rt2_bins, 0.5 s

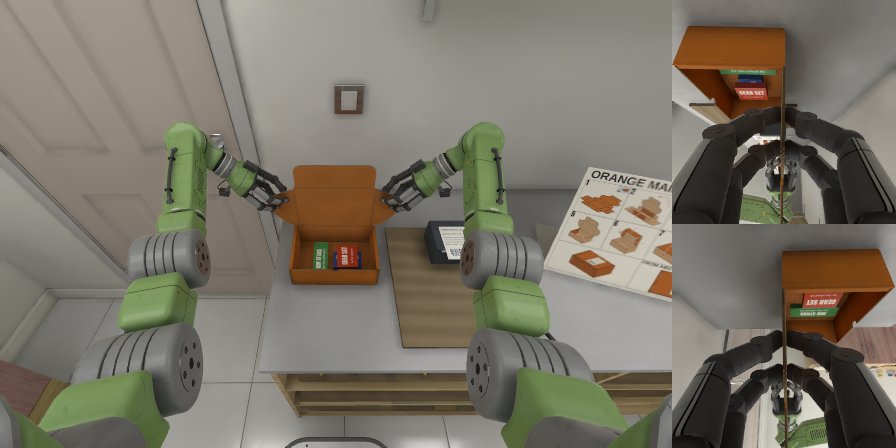R 675 -144 1035, 2 71 -71, -100 1 -1, 0, tips 19 -5 145, 18 7 146, -18 6 146, -18 -5 146. L 678 150 1034, 1 -71 -71, 100 0 2, 0, tips 19 5 145, 18 -7 146, -18 -7 146, -18 5 146. Base. Head 0 48. Camera 115 0 1569, 66 0 -75, 0 -100 0

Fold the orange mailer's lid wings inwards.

0 120 130 128 127 130 67 255 128 128 128 128 128 128 128 128 128 128 128 128 120 126 129 127 132 189 255 128 128 128 128 128 128 128 128 128 128 128 128 128 128 128 128 128
